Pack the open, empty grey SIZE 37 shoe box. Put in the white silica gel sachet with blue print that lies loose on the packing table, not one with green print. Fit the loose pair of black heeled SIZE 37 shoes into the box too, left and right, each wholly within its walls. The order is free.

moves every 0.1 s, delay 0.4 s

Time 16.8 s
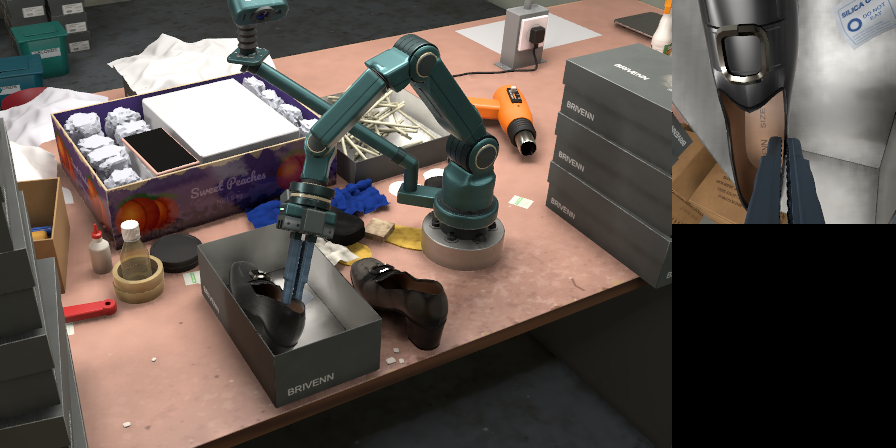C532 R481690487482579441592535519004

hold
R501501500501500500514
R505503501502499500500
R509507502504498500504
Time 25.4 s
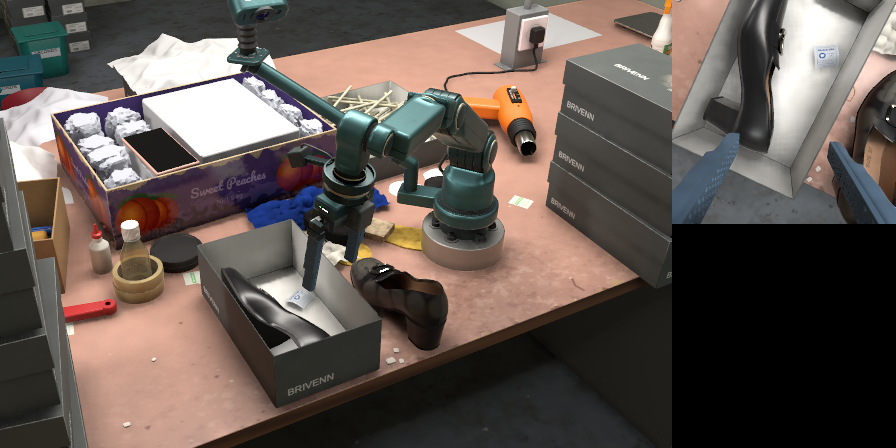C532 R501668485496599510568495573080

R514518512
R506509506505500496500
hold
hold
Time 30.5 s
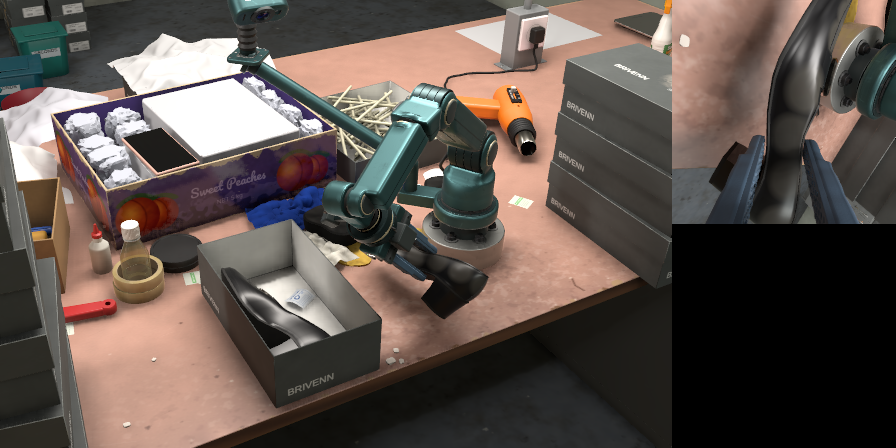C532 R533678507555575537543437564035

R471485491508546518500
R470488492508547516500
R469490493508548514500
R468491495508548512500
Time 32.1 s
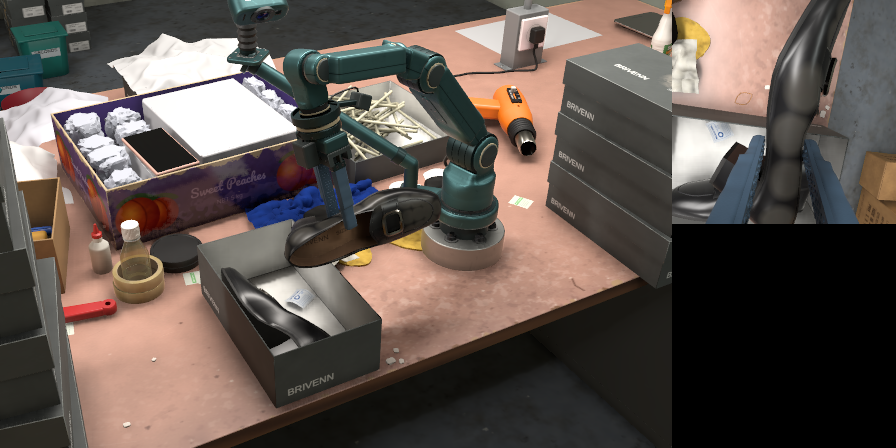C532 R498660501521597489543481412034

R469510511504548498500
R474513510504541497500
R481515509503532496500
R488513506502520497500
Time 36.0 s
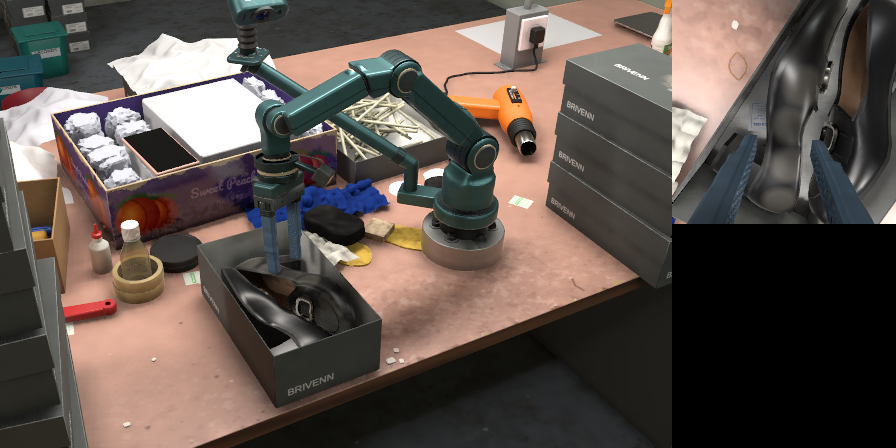C532 R477682512505598483446489417048

hold
hold
hold
hold
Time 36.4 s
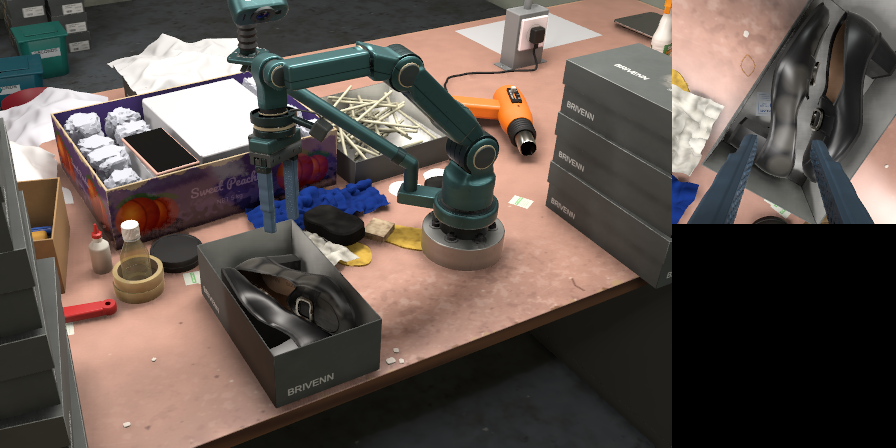C532 R477667514505598483446489417048

hold
hold
hold
hold
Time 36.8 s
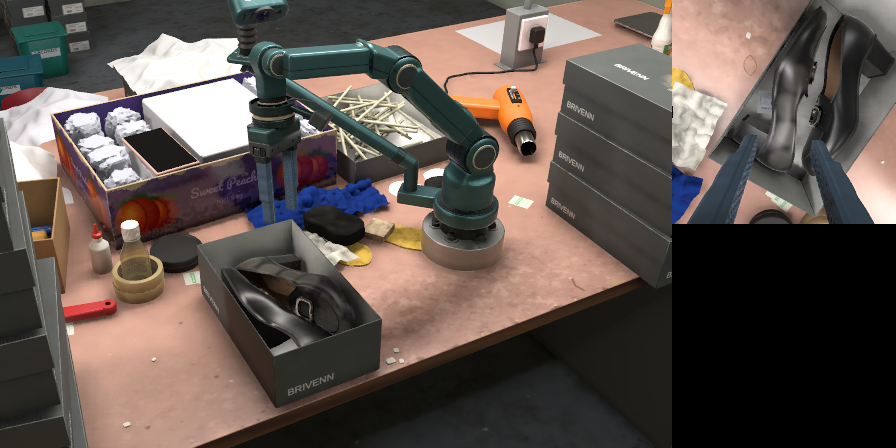C532 R476666515505598483446489417048

hold
hold
hold
hold
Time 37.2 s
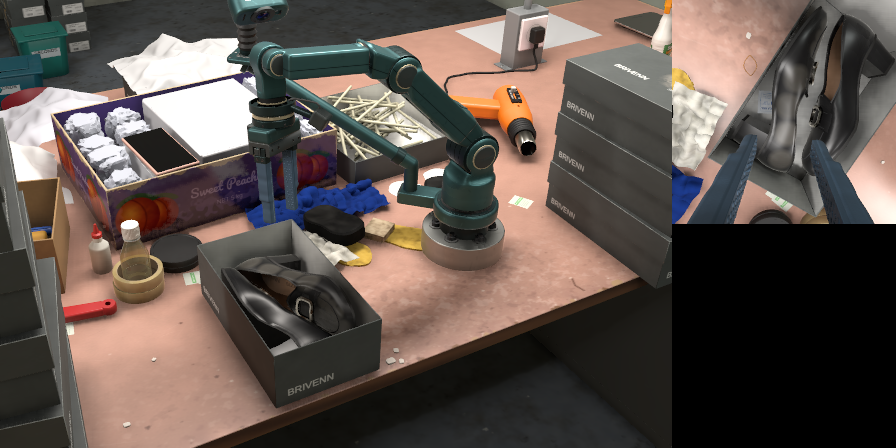C532 R476666515505598483446489417048

hold
hold
hold
hold
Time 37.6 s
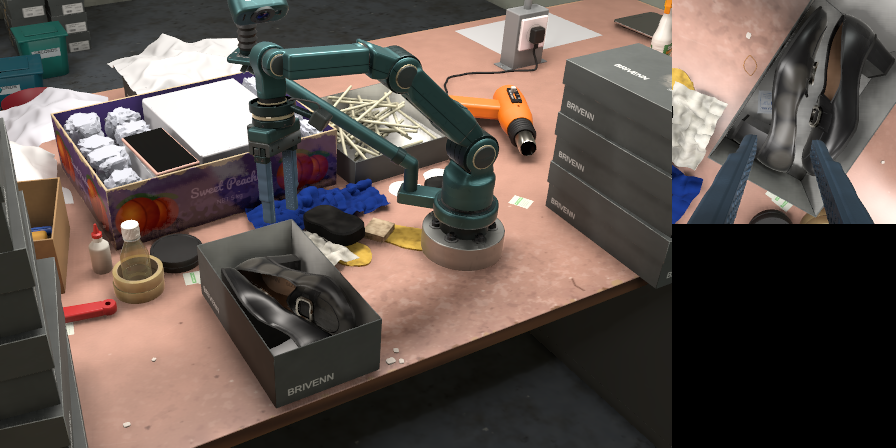C532 R476666515505598483446489417048

done
